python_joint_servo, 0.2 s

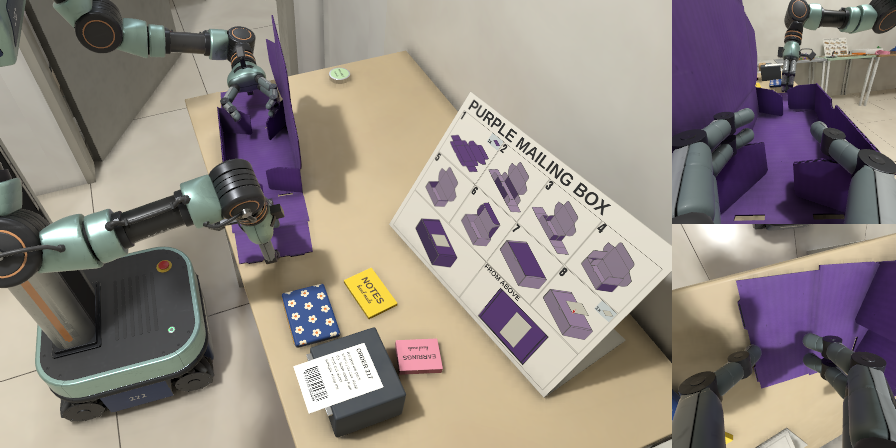R joints -3 38 100 55 -81 -78, 448 -346 830, 20 31 -93, 8 94 34, 43, tips 0 -33 146, 12 27 146, -12 28 146. L joints 18 -3 59 80 -91 -19, 482 -24 882, -7 -99 -11, -99 8 -11, 58, tips 0 36 145, 12 -39 146, -12 -39 146. Torso joints 752. Base. Camera 384 -1003 1623, 18 62 -76, 96 -29 -1
right.servo_j([-0.058, 0.656, 1.744, 0.955, -1.410, -1.363])
right.gripper.move(0.043)
right.move_thumb(0.000, -0.033, 0.146)
right.move_index(0.012, 0.027, 0.146)
right.move_middle(-0.012, 0.028, 0.146)
left.servo_j([0.320, -0.056, 1.023, 1.403, -1.589, -0.339])
left.gripper.move(0.058)
left.move_thumb(0.000, 0.036, 0.145)
left.move_index(0.012, -0.039, 0.146)
left.move_middle(-0.012, -0.039, 0.146)
torso.move(0.752)
base.move(0.000, 0.000, 0.000)

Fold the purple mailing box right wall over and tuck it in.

right.servo_j([-0.051, 0.657, 1.759, 0.963, -1.426, -1.346])
right.gripper.move(0.029)
right.move_thumb(0.000, -0.028, 0.145)
right.move_index(0.012, 0.028, 0.146)
left.servo_j([0.321, -0.049, 0.965, 1.419, -1.587, -0.385])
left.gripper.move(0.061)
left.move_thumb(0.000, 0.039, 0.145)
left.move_index(0.012, -0.038, 0.146)
torso.move(0.750)
